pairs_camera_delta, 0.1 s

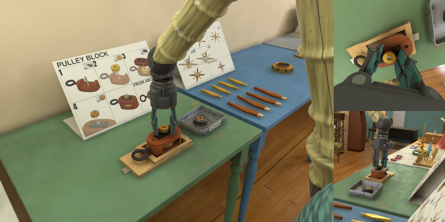R -9 52 859, 2 87 50, 100 -4 4, 41. Camera 569, -1 -87 -50

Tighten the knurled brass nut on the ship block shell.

position x=+0 y=+0 z=+0 rotation rx=-0.1 ry=-0.8 rz=-0.5
